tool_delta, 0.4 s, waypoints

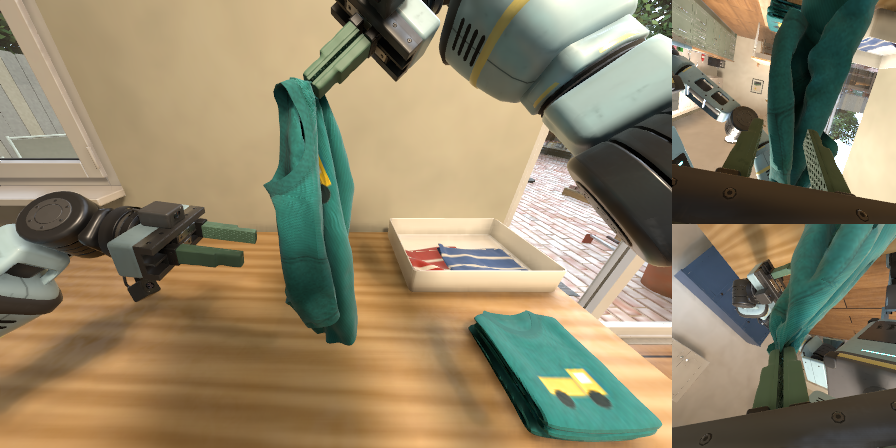R -19 -24 288, -71 62 -34, 70 64 -31, 2. L -129 170 254, 99 15 0, 0 -1 100, 43. Base. Head 0 28. Camera 1276, 0 47 88, 100 0 0

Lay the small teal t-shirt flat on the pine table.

R500500500500500500498 L496492565500500500500 B500500500
